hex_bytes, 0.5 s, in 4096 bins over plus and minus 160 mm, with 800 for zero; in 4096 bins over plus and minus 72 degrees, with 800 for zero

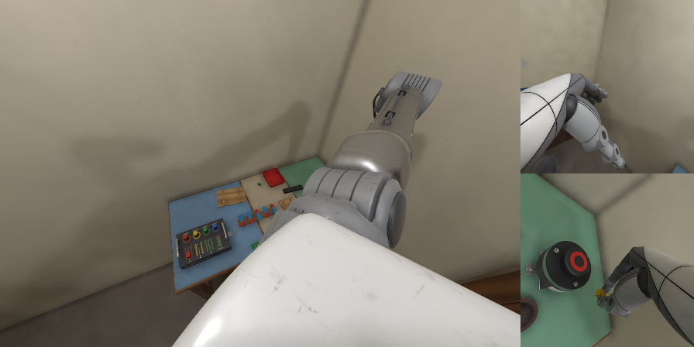R 395 712 567, 36 93 -12, 33 -1 94, 1, tips 16 37 134, 17 61 135, 7 49 67, -11 46 60. L -417 67 -308, -13 67 73, 99 11 7, 104, tips 9 10 133, 25 -112 135, 7 -113 135, -11 -113 131. Base. Head -58 47. Camera 823, 0 74 68, 100 0 0

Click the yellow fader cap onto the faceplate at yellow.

BBE4596667317F55F8FFF800800800800800800800800800800800800804802803800800800000800800800800800800800800800800800800800800800800800
